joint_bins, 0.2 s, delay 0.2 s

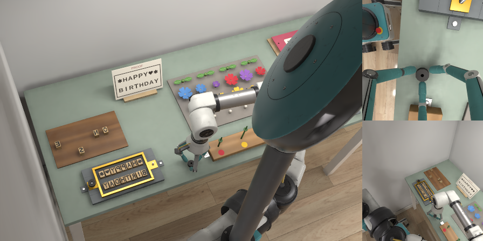R joints 95 64 -97 130 -95 84 -77, 359 -201 21, 0 0 -100, 80 -60 0, 29, tips 0 -21 199, 18 11 199, -18 10 200. Torso joints 289. Base. Camera -88 420 1572, 34 -39 -86, -61 -79 11

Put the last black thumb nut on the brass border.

128 128 128 128 128 128 128 12 128 128 127 126 127 127 129 127 128 128 128 128 128
